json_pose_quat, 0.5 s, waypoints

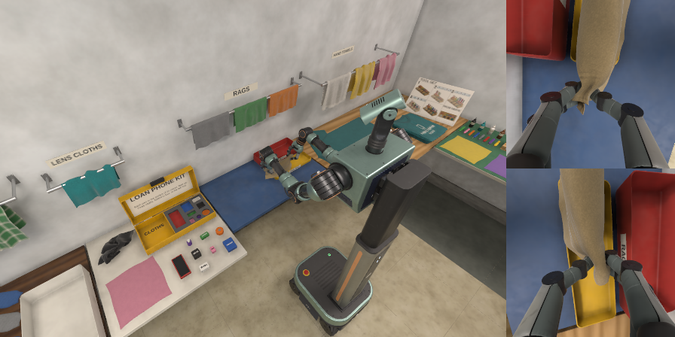R 636 -105 882, 23 25 -94, 97 -2 24, 3, tips 0 -3 145, 12 12 150, -12 23 145. L 632 100 881, 25 -24 -94, -97 -9 -24, 5, tips 0 6 144, 12 -10 150, -12 -23 144. Base. Camera -346 858 2072, 61 -40 -69, -57 -82 -3
{"right": {"position": [0.636, -0.105, 0.882], "rotation": [0.004, -0.692, -0.701, -0.172], "gripper": 0.003, "thumb": [0.000, -0.003, 0.145], "index": [0.012, 0.012, 0.150], "middle": [-0.012, 0.023, 0.145]}, "left": {"position": [0.632, 0.100, 0.881], "rotation": [0.003, 0.718, -0.673, 0.178], "gripper": 0.005, "thumb": [0.000, 0.006, 0.144], "index": [0.012, -0.010, 0.150], "middle": [-0.012, -0.023, 0.144]}, "base": [0.000, 0.000, 0.000]}

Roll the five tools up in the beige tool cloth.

{"right": {"position": [0.636, -0.105, 0.883], "gripper": 0.000, "thumb": [0.000, 0.008, 0.140], "index": [0.012, -0.008, 0.142]}, "left": {"position": [0.632, 0.100, 0.882], "rotation": [0.003, 0.717, -0.673, 0.179], "gripper": 0.000, "thumb": [0.000, -0.013, 0.134], "index": [0.012, 0.017, 0.137], "middle": [-0.012, -0.018, 0.143]}, "base": [0.002, -0.004, -0.001]}
